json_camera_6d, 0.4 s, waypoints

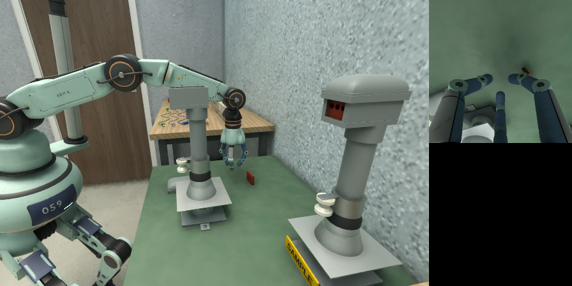R 72 81 781, 3 94 35, 73 22 -64, 33, tips 0 -25 147, 21 12 146, -21 12 146. Base. Camera 418, -2 -94 -35
{"arm": {"position": [0.072, 0.081, 0.781], "rotation": [0.679, -0.276, 0.680, 0.734, 0.217, -0.644], "gripper": 0.033, "thumb": [0.000, -0.025, 0.147], "index": [0.021, 0.012, 0.146], "middle": [-0.021, 0.012, 0.146]}, "base": [0.000, 0.000, 0.000]}

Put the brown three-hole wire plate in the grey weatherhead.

{"arm": {"position": [0.073, 0.081, 0.781], "rotation": [0.679, -0.276, 0.681, 0.734, 0.219, -0.643], "gripper": 0.033, "thumb": [0.000, -0.025, 0.147], "index": [0.021, 0.012, 0.146], "middle": [-0.021, 0.012, 0.146]}, "base": [0.071, 0.000, 0.000]}
